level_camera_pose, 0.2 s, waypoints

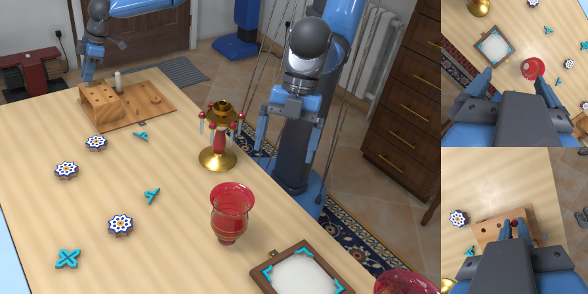R -384 716 1169, -28 95 -13, -43 0 90, 16. L 167 528 630, -10 94 -33, -96 0 28, 94. Base. Camera 843, 5 64 76, 100 -7 0
R404679542472595487457500590016 L542632408490594467404500528094 B500500500

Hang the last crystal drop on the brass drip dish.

R404670542472595487457500590013
